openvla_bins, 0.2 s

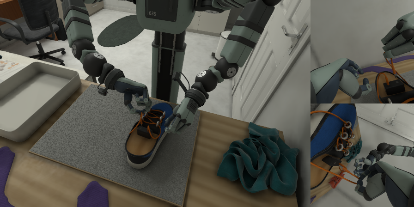R -37 30 514, 29 92 -28, 94 -22 25, 0, tips 15 32 91, 16 43 92, 5 37 54, -8 35 48. L 30 75 533, -67 68 31, 6 -36 93, 7, tips 15 -26 91, 15 -54 92, 5 -36 62, -8 -34 55. Base. Camera 582, 3 -71 -71

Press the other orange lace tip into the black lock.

128 120 120 128 128 128 0 128 128 128 128 128 128 128 128 128 128 128 128 122 119 123 147 107 150 20 128 128 128 128 128 128 128 128 128 128 128 128 128 128 128
